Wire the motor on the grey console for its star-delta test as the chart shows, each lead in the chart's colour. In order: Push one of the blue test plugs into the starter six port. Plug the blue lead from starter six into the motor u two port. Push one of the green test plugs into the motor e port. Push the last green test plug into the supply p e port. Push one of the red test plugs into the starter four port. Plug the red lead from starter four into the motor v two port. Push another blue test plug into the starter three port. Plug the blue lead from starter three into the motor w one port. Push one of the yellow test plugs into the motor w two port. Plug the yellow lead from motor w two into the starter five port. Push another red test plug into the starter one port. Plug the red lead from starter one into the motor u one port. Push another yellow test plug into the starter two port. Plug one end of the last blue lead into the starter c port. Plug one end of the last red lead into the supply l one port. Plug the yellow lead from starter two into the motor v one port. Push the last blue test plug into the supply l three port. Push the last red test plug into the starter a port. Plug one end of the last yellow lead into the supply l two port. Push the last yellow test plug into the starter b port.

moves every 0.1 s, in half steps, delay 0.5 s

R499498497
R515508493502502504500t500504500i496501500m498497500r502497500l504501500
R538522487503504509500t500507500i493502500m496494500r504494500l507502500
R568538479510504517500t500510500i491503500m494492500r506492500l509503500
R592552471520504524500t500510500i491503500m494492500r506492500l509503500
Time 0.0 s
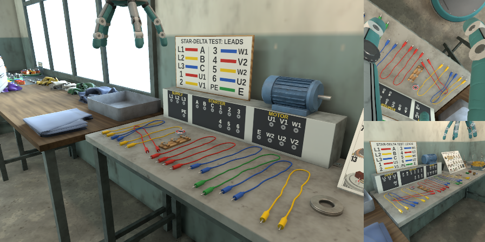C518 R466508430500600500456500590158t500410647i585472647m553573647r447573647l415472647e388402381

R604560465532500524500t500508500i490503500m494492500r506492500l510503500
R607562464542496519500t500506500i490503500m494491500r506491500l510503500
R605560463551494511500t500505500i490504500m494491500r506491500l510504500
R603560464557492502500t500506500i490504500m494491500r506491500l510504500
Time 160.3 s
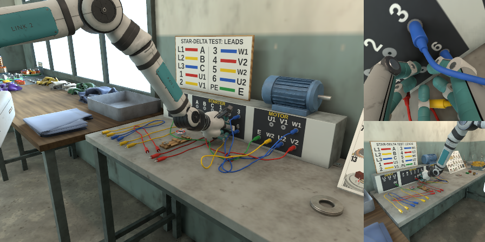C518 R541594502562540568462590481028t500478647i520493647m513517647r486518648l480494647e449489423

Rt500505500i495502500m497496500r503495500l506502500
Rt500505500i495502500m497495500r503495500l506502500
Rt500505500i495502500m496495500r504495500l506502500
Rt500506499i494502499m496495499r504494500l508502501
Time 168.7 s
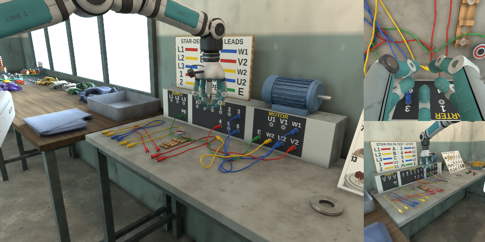C518 R524564482499600499516501599033t500476647i523492646m514520646r486520647l477493647e444479423

R501528442
R501520460
R501508481
R500500493
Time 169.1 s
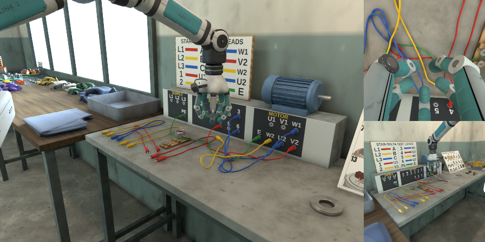C518 R525573466499600500507500600034t500475647i523492646m515520646r486520647l476493647e445471416

hold
hold
hold
hold
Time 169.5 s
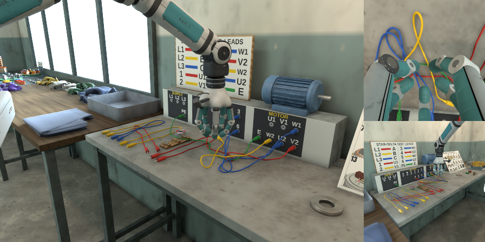C518 R525580454500600501503499600034t500475647i523492646m515520646r486520647l476493647e446468411

R497498498
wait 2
R498502499500502500500r500499500l501500500
R497518501500518500500t500504500i497501500m498497500r502496500l504501500
R496534502500536500500t500505500i496502500m497496500r503496500l505501500
R496538502500552500500t500502500i498501500m499498500r501499500l502500500
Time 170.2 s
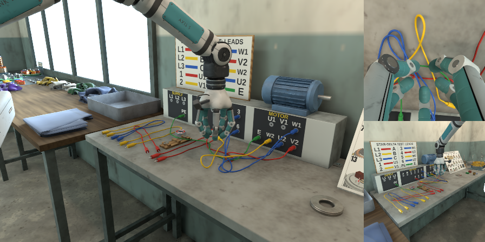C518 R525580453500600501503499600034t500475647i523492646m515520646r486520647l476493647e446468411

R496538502500560500500t500508496i489504495m493490495r508490494l512504494
R494544501500554500500t500501500i499500500m499499500r501499500l501500500
R494550501500540500500t500504498i495502497m497495497r504495497l506502497
R497542501500522500500t500508496i489504494m493491494r507490494l511504494
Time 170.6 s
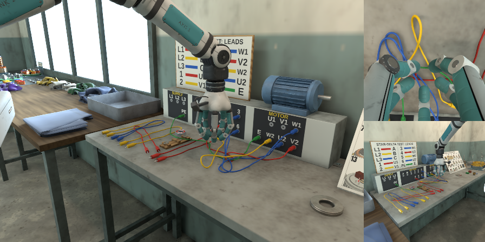C518 R525583454500600500513500599030t500477647i522492646m514519647r486518647l478493647e447469411

R499530497t500498501i503499502m502503502r498503502l497499502
R499524497
R499520497
R498510499
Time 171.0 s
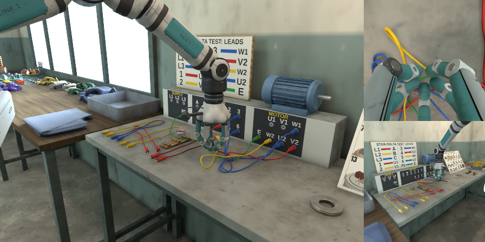C518 R524593455500600500551500586018t500482645i516495645m510514645r491513645l485495645e449474413

Rr499501500l497499500
hold
R499500497r499501500l498500500
Rl498500501
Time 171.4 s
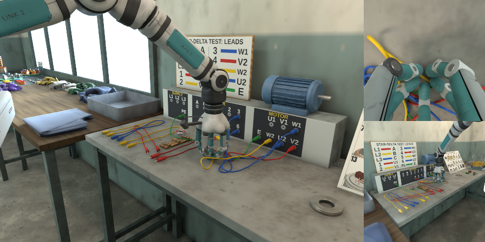C518 R524600455500600500556500583020t500481646i517494646m511515646r490514646l484495646e450479414

Rt500503500i497501500m499498500r502498500l502501500
Rt500504500i496502500m497496500r503497500l504501500
Rt500504500i495502500r503496500
Rt500505500i495502500m497496500r503496500l504502500
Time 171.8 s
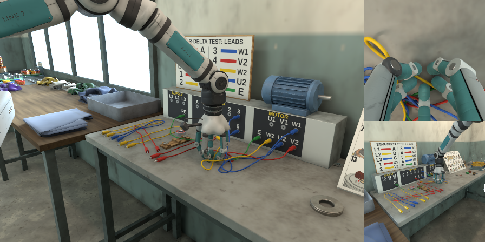C518 R524601455500600500556500583023t500480646i519494646m511516646r489516646l481494646e451480414

Rt500504500i495501500m497496500r503496500l504502500
Rt500505500i495501500m497496500r503496500l504502500
Rt500505500i495502500m496495500r504496500l505501500
Rt500505500i494502499m496495499r504495499l505501500
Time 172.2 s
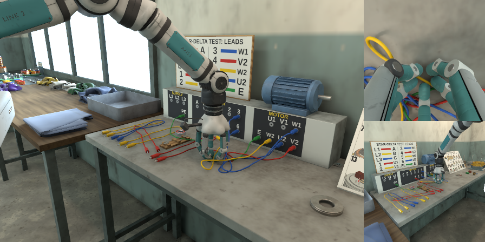C518 R524601455500600500556500583018t500483646i517495647m510514647r490514646l483494646e451480414

Rt500506500i493502501m495494499r505494500l506502500
Rt500507499i492502501m494492501r506493501l507502500
Rt500508499i490503499m493492500r507492500l508503501
Rt500510498m493491497r507492497l510504499
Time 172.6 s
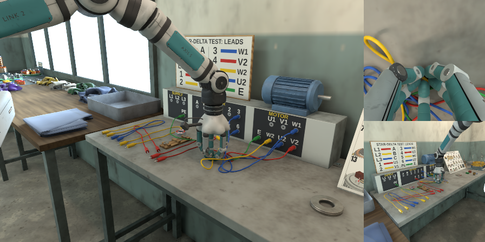C518 R524601455500600500556500583010t500488647i512496647m509511648r492510647l487496647e451480414

Ri490503496m496495497r507492496l511504497
Rt500511495m493491495
Rt500516492i482506491m488484491r511485491l518506491
Rt500520488i474508486m483478486r516479486l525509486
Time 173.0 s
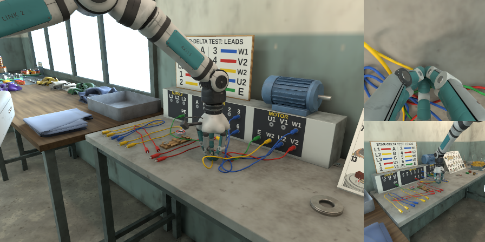C518 R524600455500600500556500583005t500490649i510497651m507508651r493508651l489496650e451480414

Rt500522487i472509483m482476483r517477483l527509483
Rt500521487
Rr516477484
hold
